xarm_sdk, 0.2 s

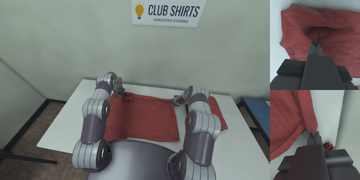R 614 -291 29, 57 -11 -82, 82 2 57, 6. L 565 235 51, -1 -1 -100, -21 -98 1, 4. Base. Camera 20 11 843, 63 9 -77, 15 -99 0
right.set_servo_cartesian([614.1, -291.1, 28.9, 145.2, 5.7, 87.3])
right.set_gripper_position(58)
left.set_servo_cartesian([565.0, 235.2, 51.1, 179.6, 0.3, -12.0])
left.set_gripper_position(34)
base.move(0.0, 0.0, 0.0)

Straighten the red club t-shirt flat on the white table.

right.set_servo_cartesian([614.4, -296.3, 33.1, 145.1, 5.7, 87.3])
right.set_gripper_position(281)
left.set_servo_cartesian([565.2, 235.2, 51.0, 179.8, 0.2, -12.1])
left.set_gripper_position(0)
base.move(-0.1, 0.1, 0.0)
